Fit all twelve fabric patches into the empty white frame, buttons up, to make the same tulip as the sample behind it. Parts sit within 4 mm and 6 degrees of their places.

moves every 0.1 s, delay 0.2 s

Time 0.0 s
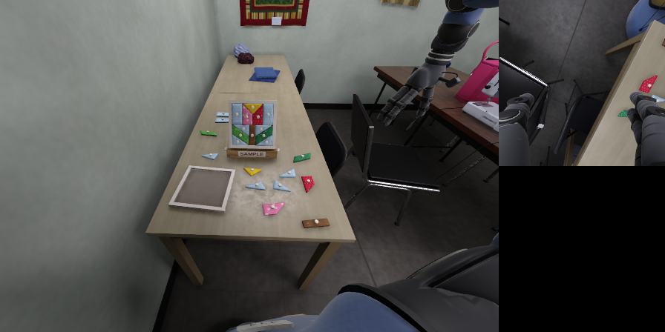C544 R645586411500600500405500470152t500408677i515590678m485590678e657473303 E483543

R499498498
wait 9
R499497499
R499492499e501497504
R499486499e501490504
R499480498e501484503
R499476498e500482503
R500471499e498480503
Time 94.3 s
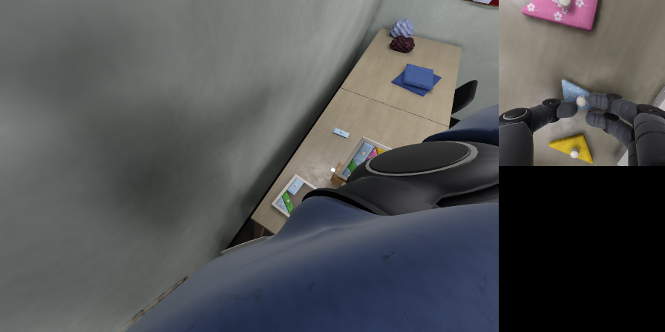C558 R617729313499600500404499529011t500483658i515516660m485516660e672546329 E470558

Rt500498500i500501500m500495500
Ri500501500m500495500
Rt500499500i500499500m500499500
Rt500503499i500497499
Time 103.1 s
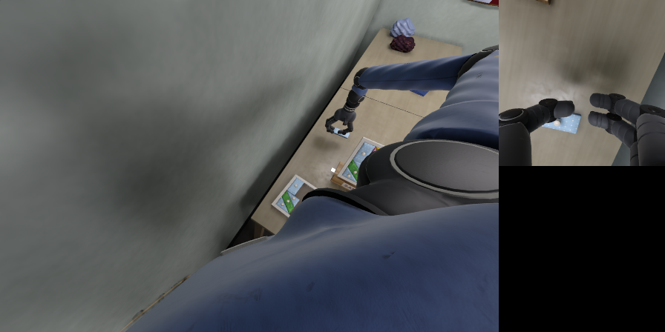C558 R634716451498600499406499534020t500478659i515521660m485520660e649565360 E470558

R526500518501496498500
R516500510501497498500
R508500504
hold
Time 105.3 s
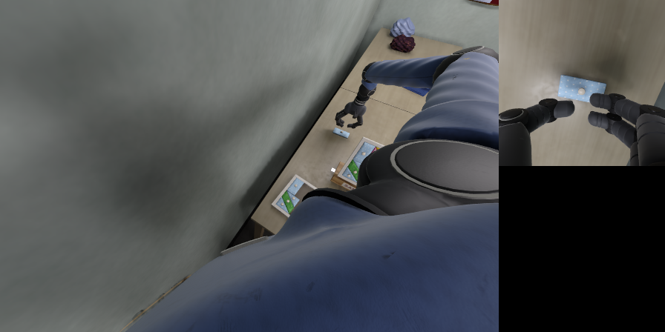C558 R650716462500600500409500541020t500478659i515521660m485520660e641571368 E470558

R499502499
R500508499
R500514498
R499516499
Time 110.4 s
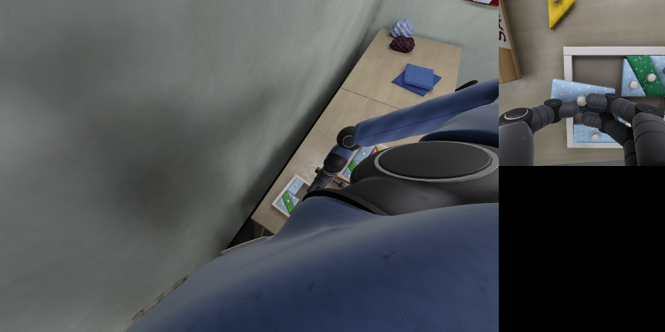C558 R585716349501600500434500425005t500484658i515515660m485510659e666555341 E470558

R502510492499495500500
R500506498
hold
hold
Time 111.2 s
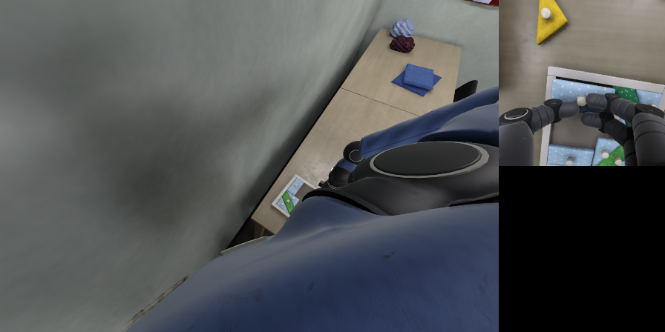C558 R588721339500600499444499417005t500484658i515515660m485510659e667555340 E470558

hold
hold
R500498499
hold
R499499499
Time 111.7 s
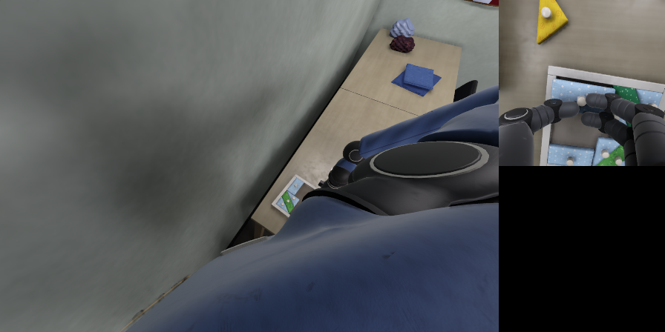C558 R588721339500600499444499417005t500484658i515515660m485510659e667556340 E470558

R499501499
R499504499
R499506498
R500507498
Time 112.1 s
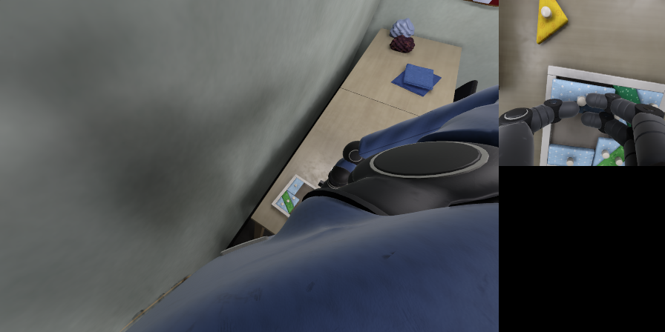C558 R588721339500600499444499417005t500484658i515515660m485510659e666556340 E470558

R500508499
R499507499
R500505499
R501503498
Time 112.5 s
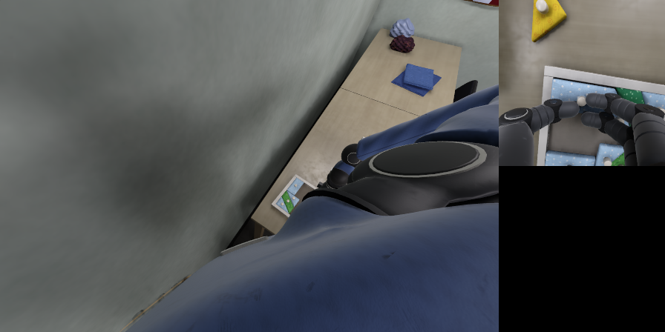C558 R588725339500600499444499417005t500484658i515515660m485510659e665558342 E470558

R501501498
R501499499
R501499499
hold
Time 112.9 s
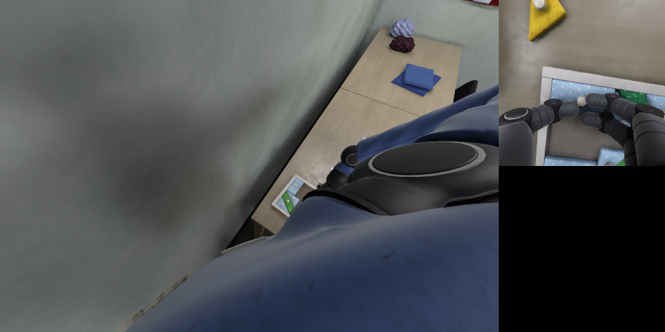C558 R588727339500600499444499417005t500484658i515515660m485510659e665559342 E470558

hold
Ri500498500
Rt500501500i500499500
Rt500499500i500501500m500501500
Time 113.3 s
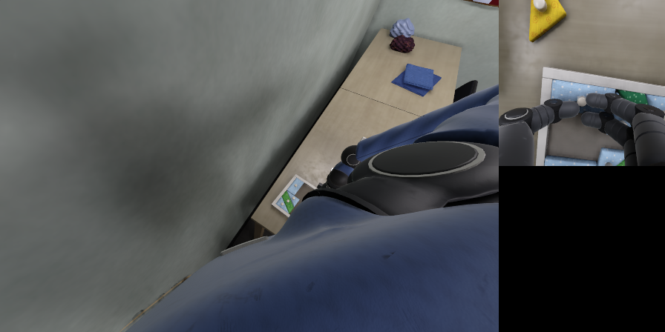C558 R589727339500600499444499417005t500485658i515515660m485510659e665559342 E470558

Rt500497500i500502500m500503500
Rt500496500i500504500m500504500
Rt500496500m500504500
Rt500498500
hold
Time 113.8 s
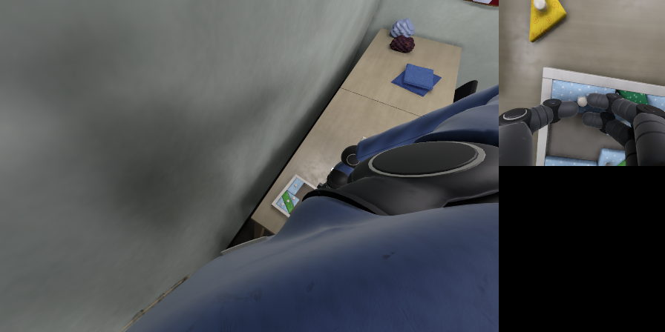C558 R589727339500600499444499417010t500483658i515517660m485512659e665559342 E470558

Ri500501500
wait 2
R499494499t500498500i500503499m500505500
R499488499i500502500m500506501
R500481498i500501500
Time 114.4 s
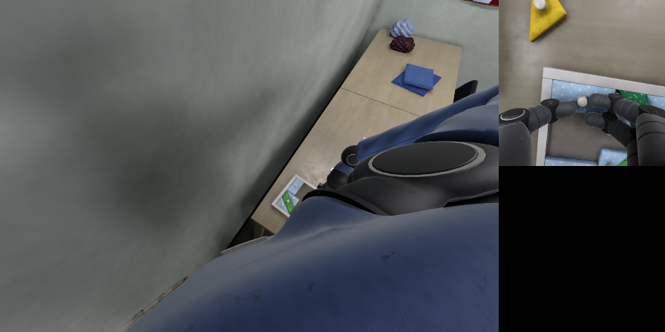C558 R589727339500600499444499417014t500480658i515519660m485514659e665559342 E470558

R500476498
R499479499
R499486499
R499494500
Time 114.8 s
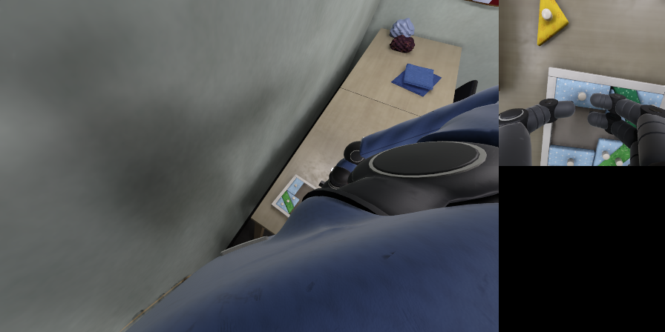C558 R589720339500600499444499417019t500479658i515521660m485520660e667554339 E470558

hold
hold
hold
hold
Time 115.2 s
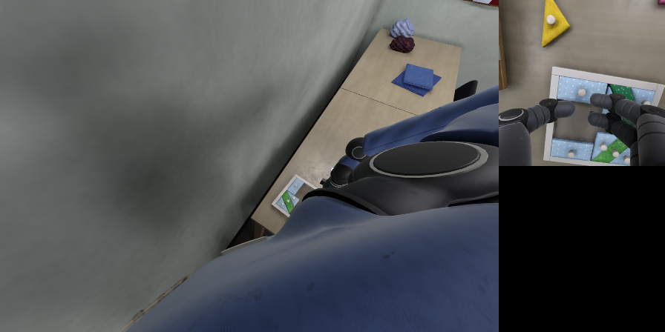C558 R589716339500600499444499417019t500479658i515521660m485520660e668552338 E470558

B500500494
B499500484
R500498498 B498499473
B498499463
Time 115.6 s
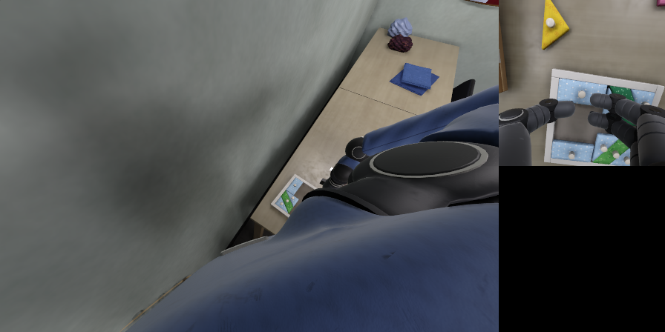C558 R589716339500600499444499417019t500479658i515521660m485520660e668552338 E470558

B498499453
B497499444
B496499435
B496499430
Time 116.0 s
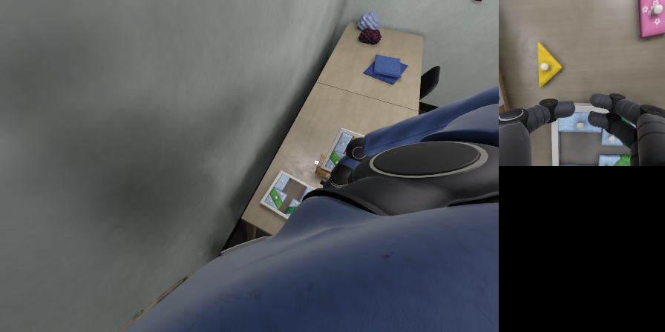C558 R589716339500600499444499417019t500479658i515521660m485520660e666552341 E470558

B496499426
B495499423
B495499424
B496499425
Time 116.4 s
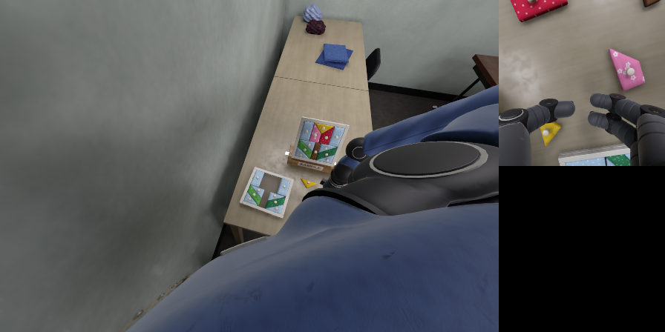C558 R589716339500600499444499417019t500479658i515521660m485520660e664552342 E470558

B496498428
B496498433
B497499439
B497500446
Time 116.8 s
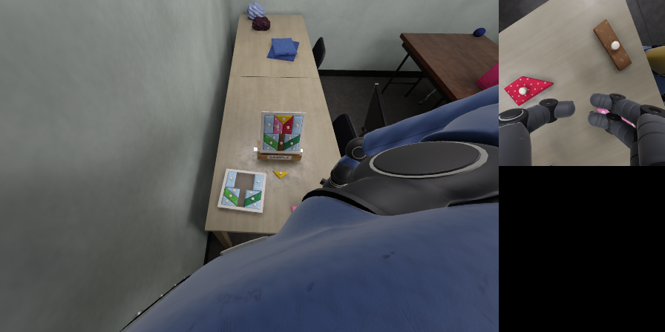C558 R588716339500600499444499417019t500479658i515521660m485520660e665552342 E470558

B497499456
B498499466
B499500477
B499500488
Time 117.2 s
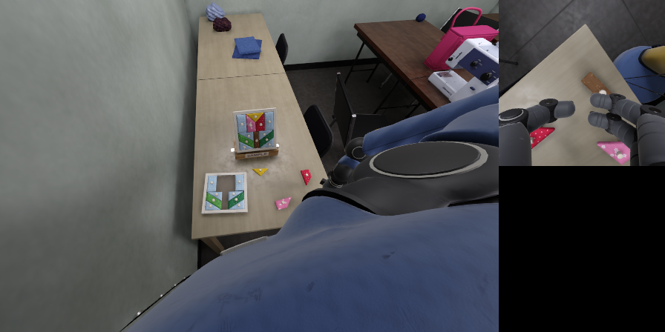C558 R588716339500600499444499417019t500479658i515521660m485520660e666552340 E470558

hold
hold
hold
hold
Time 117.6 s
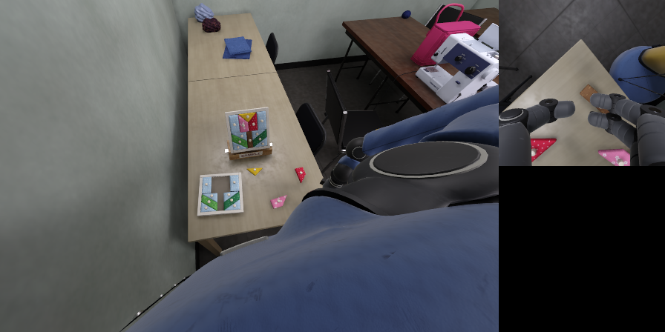C558 R588716339500600499444499417019t500479658i515521660m485520660e668552338 E470558

hold
R497498497501503500500
R495498496501506500500
R493498496501511500500
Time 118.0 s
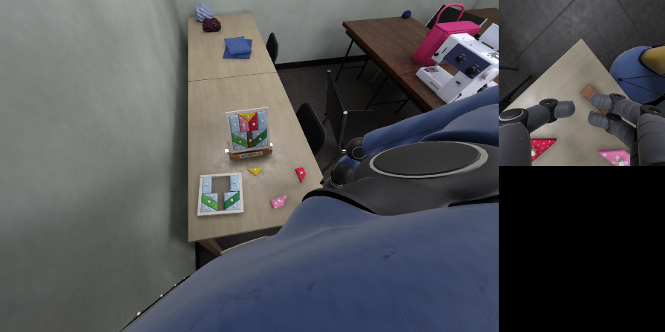C558 R588716339500600499444499417019t500479658i515521660m485520660e668552337 E470558

R493498496500517500500
R492499496500522500500
R491499496500527500500
R491499495500529500500
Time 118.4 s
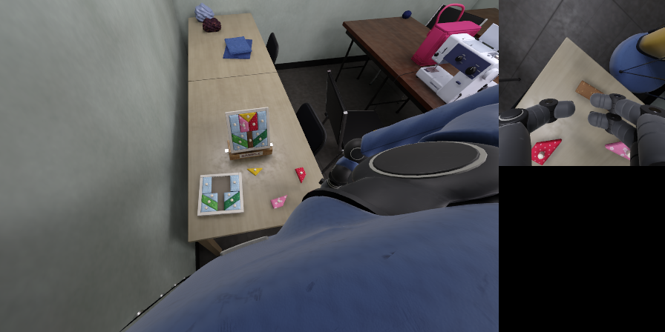C558 R586716338500600500427500431020t500479658i515521660m485520660e668553338 E470558

R491499494500529500500
R490499494500529500500
R491499495500528499500
R492499496500525499500
